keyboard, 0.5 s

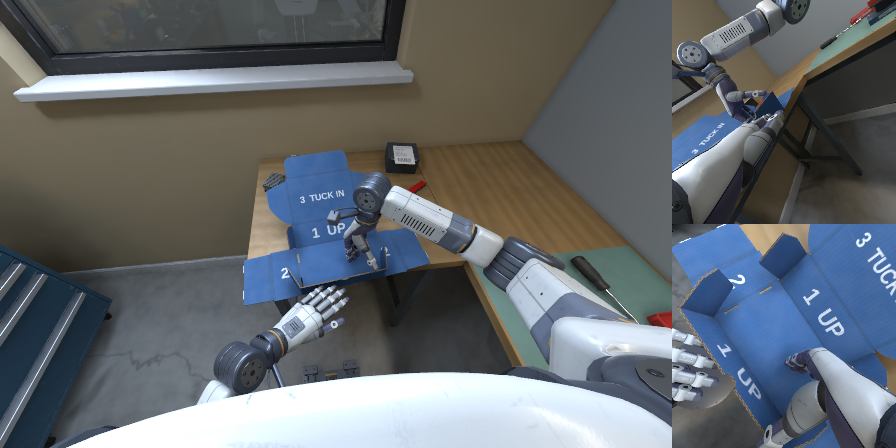R 72 587 326, 27 76 -58, -47 64 61, 96, tips 15 -12 123, 21 106 124, 4 107 125, -12 109 121, -28 102 104. L -43 640 169, 24 94 24, -67 34 -66, 30, tips 56 -104 74, 27 -144 96, 5 -154 102, -18 -144 98, -39 -122 86. Base. Head -7 52. Camera 1502, 0 79 62, 100 0 0

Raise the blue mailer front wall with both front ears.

R> s1 ring -1 0 1 L> a24 w16 e7 x1 little -1 -1 -3
